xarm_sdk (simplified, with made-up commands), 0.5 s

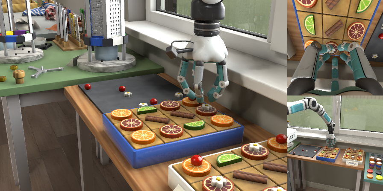R 685 -241 92, 0 0 -100, 74 67 0, 32, tips 0 -24 146, 23 -7 146, 14 20 146, -15 19 147, -23 -8 147. Base. Camera 212 -940 400, 38 85 -35, 91 -41 -1
arm.set_servo_cartesian([685.5, -240.6, 91.6, -179.9, -0.1, 131.8])
arm.set_gripper_position(175)
arm.move_thumb(0.0, -24.4, 146.0)
arm.move_index(23.2, -7.4, 146.0)
arm.move_middle(13.9, 19.5, 146.3)
arm.move_ring(-14.6, 19.4, 146.5)
arm.move_little(-23.1, -7.6, 146.6)
base.move(0.0, 0.0, 0.0)

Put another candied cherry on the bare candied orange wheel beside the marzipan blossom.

arm.set_servo_cartesian([657.4, -141.1, 90.4, -179.8, 0.1, 134.7])
arm.set_gripper_position(174)
arm.move_thumb(0.0, -24.5, 146.0)
arm.move_index(23.3, -7.3, 146.0)
arm.move_middle(14.0, 19.2, 146.3)
arm.move_ring(-14.4, 18.9, 146.5)
arm.move_little(-23.3, -7.5, 146.5)
base.move(0.0, 0.2, 0.0)
